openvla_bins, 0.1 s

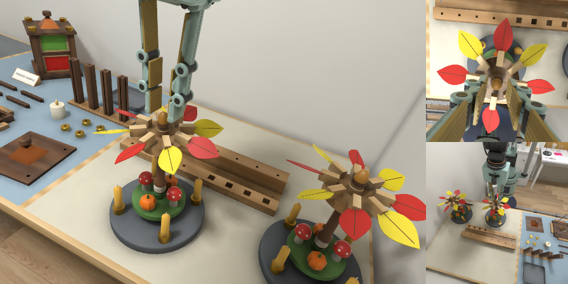R -81 -67 466, -15 80 58, 87 38 -30, 33. Camera 512, 15 -80 -58

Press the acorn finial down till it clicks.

127 132 131 128 128 128 48
